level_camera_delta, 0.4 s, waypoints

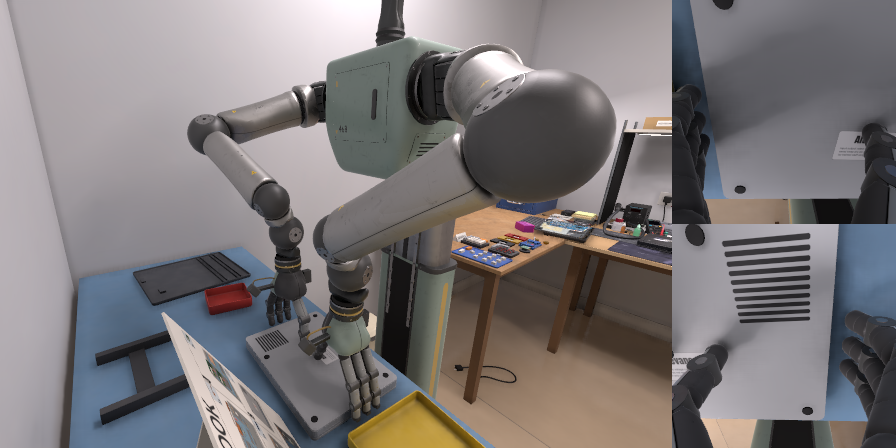R -94 448 642, 4 100 -6, -61 7 79, 97, tips 0 -58 145, 23 57 146, 0 57 147, -23 57 147. L 22 451 488, -3 100 4, -60 -5 80, 126, tips 0 77 144, 23 -74 147, 0 -74 147, -23 -74 147. Base. Camera 482, 1 28 96, 100 -3 0

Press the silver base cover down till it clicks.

R494494508507500505513t500493500i500506500m500506500r500506500 L507494490494499495498t500491504i500500500m500500500r500501500 B500500500
